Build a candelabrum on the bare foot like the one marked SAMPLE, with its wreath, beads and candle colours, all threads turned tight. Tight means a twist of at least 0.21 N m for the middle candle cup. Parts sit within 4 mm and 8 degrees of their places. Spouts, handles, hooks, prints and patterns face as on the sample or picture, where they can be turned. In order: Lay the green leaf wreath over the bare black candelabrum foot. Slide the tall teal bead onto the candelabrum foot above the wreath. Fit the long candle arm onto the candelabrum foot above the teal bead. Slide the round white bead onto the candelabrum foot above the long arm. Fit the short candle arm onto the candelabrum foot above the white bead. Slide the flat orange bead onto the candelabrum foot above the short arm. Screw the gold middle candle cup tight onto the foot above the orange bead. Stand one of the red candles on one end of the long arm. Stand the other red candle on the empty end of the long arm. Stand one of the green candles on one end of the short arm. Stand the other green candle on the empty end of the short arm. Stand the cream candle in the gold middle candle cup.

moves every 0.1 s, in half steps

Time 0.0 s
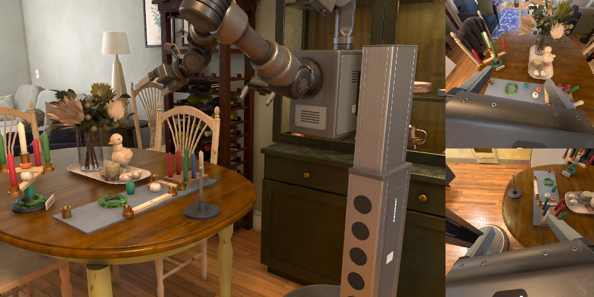C514 R532550658457560432411483542110e619529720 L438530572424549542557521579110e491472484

hold
B500500502
B500500507
B500500514
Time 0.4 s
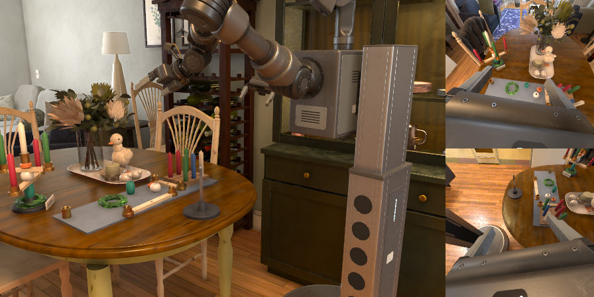C514 R531550658458560432410483540110e618529720 L438530570423549541556521580110e491472483

B500500521
L501500497 B500500528
R499500498 Le504494500 B500500535
L501500497 B500500541
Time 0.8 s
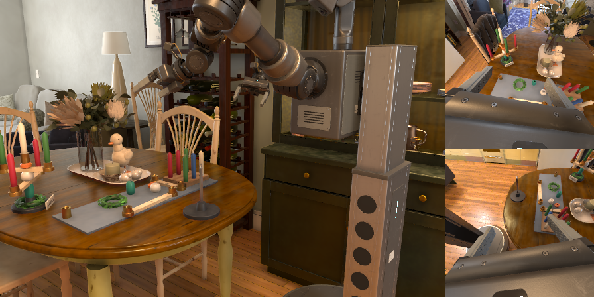C514 R524550650464560428407483532110e606529720 L439530554420549534549521584110e499472474

B500500547
R499500498 B500500552
L499500498 B500500557
L501500497e505492504 B500500563
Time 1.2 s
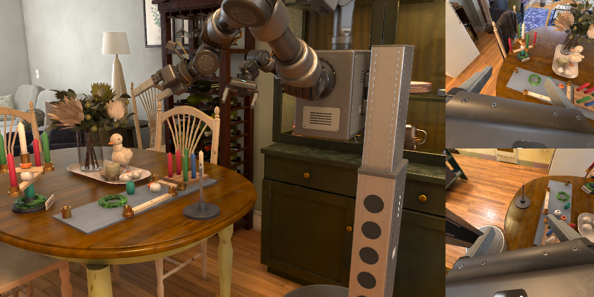C514 R513550636476560424403483517110e584529718 L444530528415549521535521591110e515472459

L501500497 B500500568
B500500573
B500500576
B500500579
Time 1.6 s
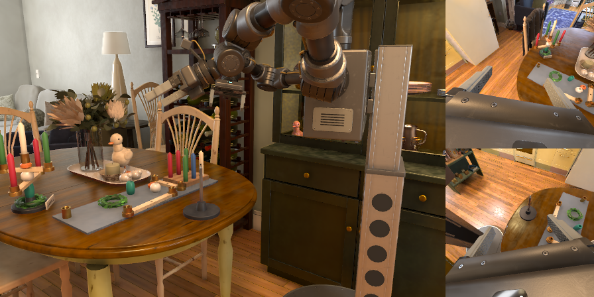C514 R501550613493560420401483496110e554529710 L458530493413549503515521597110e542471442

B500500582
L502498499 B500500584
R502498499 B500500585
B500500586
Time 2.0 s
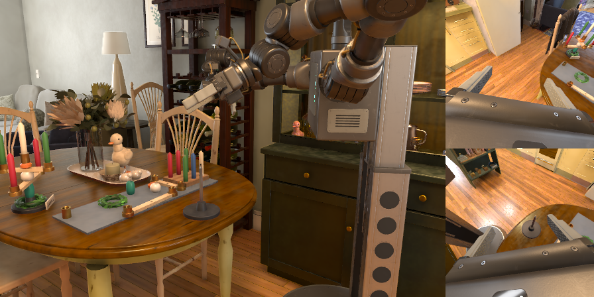C514 R495550585513560421406483472110e522529692 L483530458415549481490521597110e576471429

B500500587
B500500587
B500500587
B500500586
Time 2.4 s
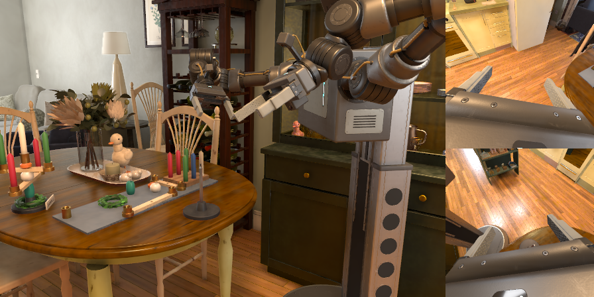C514 R496550555533560427416483449110e495528665 L516530429422549460466521592110e614471425

B500500583
B500500580
B500500578
B500500575
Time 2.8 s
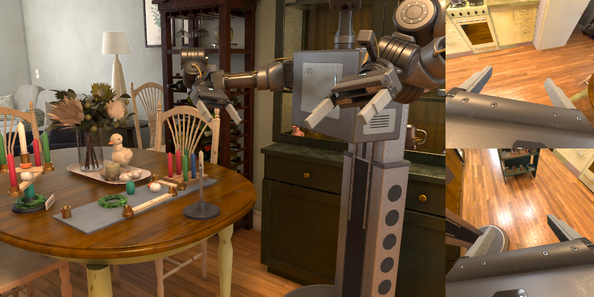C514 R503550529549560437430483430110e476528635 L552530411434549443445521581110e649471430

B500500571
L500500500 B500500566
B500500561
B500500556
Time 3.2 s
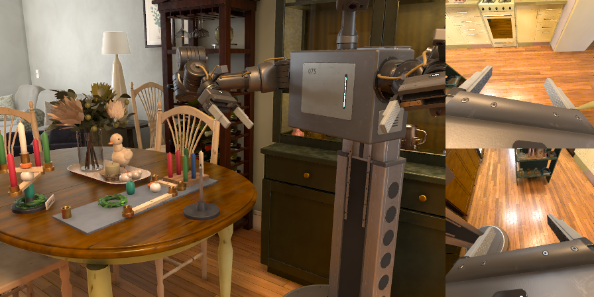C514 R513550510560560447445483418110e466528608 L584530403446549431431521569110e676471441

B500500551
R499500503 L498500501 B500500545
B500500539
L498500501 B500500532
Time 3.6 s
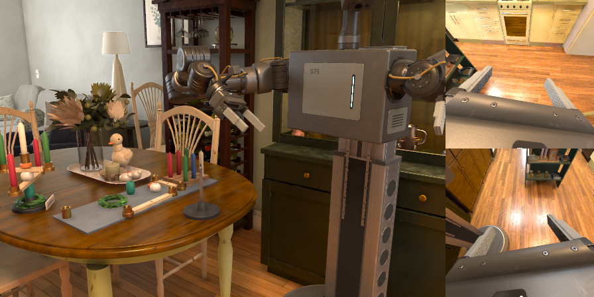C514 R522550498566560455456483412110e463528588 L606531401455549425423521560110e693471451

R498500501 Le498502496 B500500525
L496498502 B500500518
R498500501 B500500511
Le499508494 B501500505
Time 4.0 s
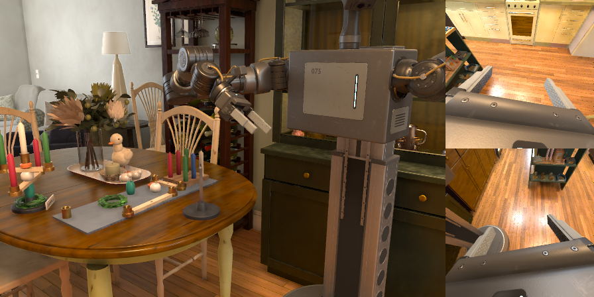C514 R526550494568560459460483410110e462528579 L614530401459549423420521556110e700471456

L498500501 B505500501
R498500501 B514500501
B526500502
B537500503
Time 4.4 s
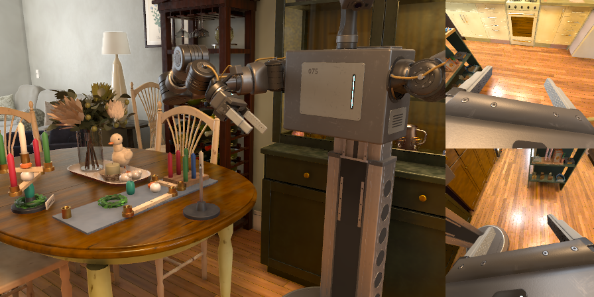C514 R521549489568560458460483410110e458528575 L610530397459548423420521556110e697472452

B546500504
B553500504
B560500505
B565500506
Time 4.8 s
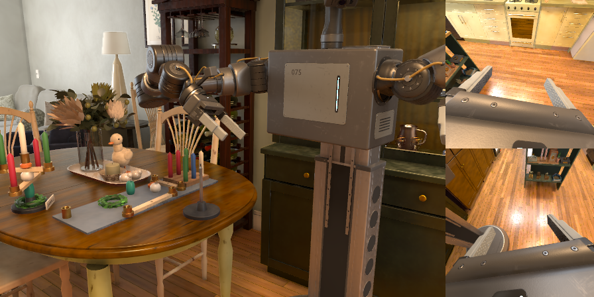C514 R505550472569560459461483409110e442528558 L595530381460548422419521555110e682472437

B568501506
B569501506
B569500505
B566500503
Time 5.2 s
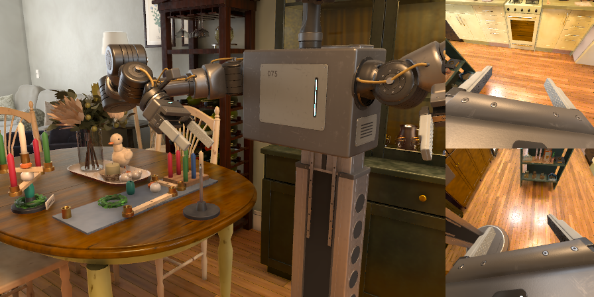C514 R485550449570560461463483409110e422528535 L576531359461549422418521553110e664472419

B562500505
B556500506
B549500504
B539500503
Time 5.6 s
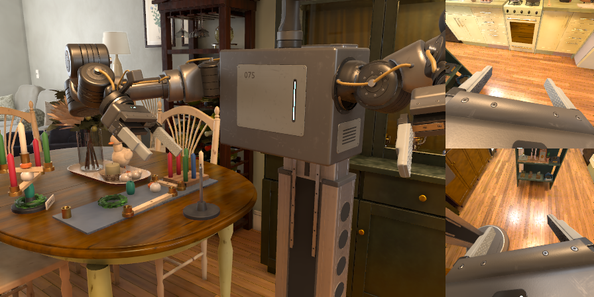C514 R470550431570560462464484408110e405528516 L562531343463549421417521552110e648472402

B529500503
B519500502
B509500501
B502500497
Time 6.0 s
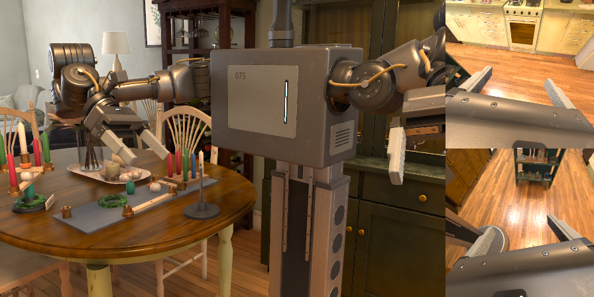C514 R466550426571560462465484408110e398528508 L559531338463549421417521552110e643472396

B499500492
B499500484
B500500478
R496502500 L495500498 B500500472
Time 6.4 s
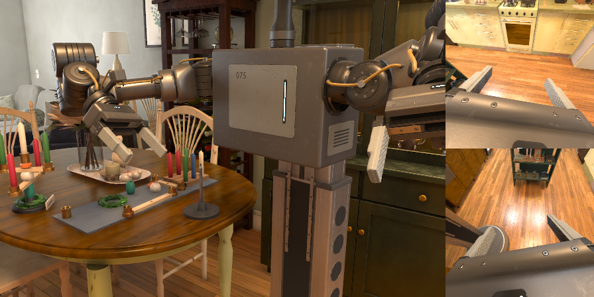C514 R462550431568560459460483410110e399528514 L551530338459549423420521556110e638472393

B500500467
R499500503 B500500460
B500500455
L498500501 B500500450
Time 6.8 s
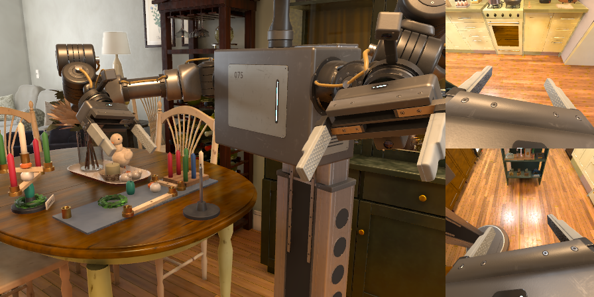C514 R453550442563560451450483415110e400528531 L530530339450549428427521565110e624472383

B500500445
R498500501 B500500440
B500500436
L499498503 B500500431
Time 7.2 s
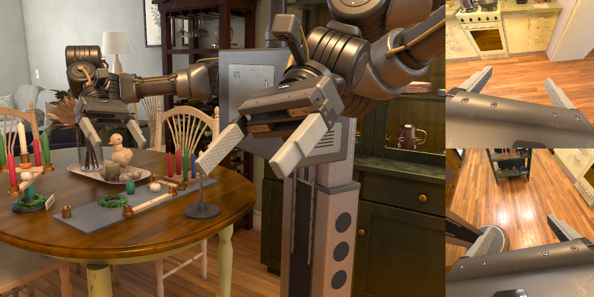C514 R442550459553560440435483426110e406528556 L499530345438549438440521577110e601472372

B500500427
B500500424
B500500421
R501500502 B500500418
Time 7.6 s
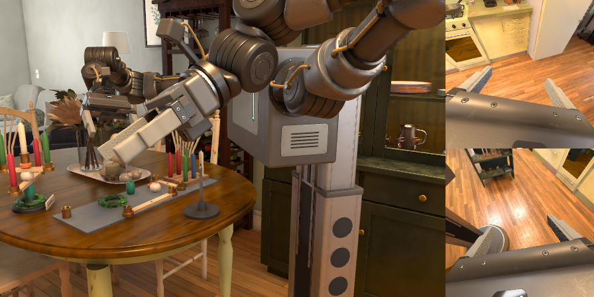C514 R434550484538560430420483442110e420528586 L463530360426549454459521589110e569472363

B500500417
B500500415
B500500414
B500500412
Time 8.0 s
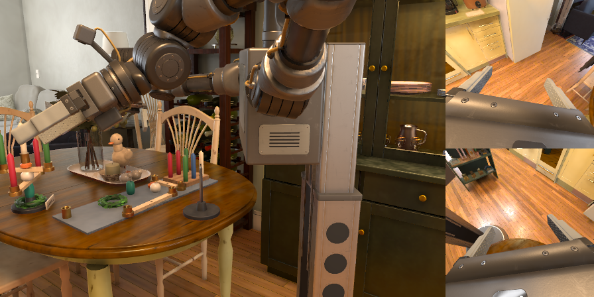C514 R431550514519560422408483464110e443529616 L428530386417549474483521596110e531472362

B500500413
B500500413
B500500413
B500500414
